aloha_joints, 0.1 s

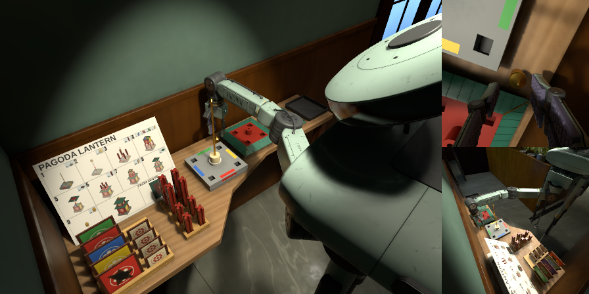R joints 49 85 -79 53 80 -95 78, 851 -268 73, 2 1 -100, 97 24 2, 44. Torso joints 603. Base. Camera 56 422 889, 56 -50 -66, -69 -73 -4
[0.860, 1.487, -1.376, 0.917, 1.392, -1.658, 1.367, 0.36, 0.603, 0.000, 0.000, 0.000]

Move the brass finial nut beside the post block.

[0.867, 1.485, -1.374, 0.932, 1.387, -1.651, 1.379, 0.36, 0.603, 0.000, 0.000, 0.000]
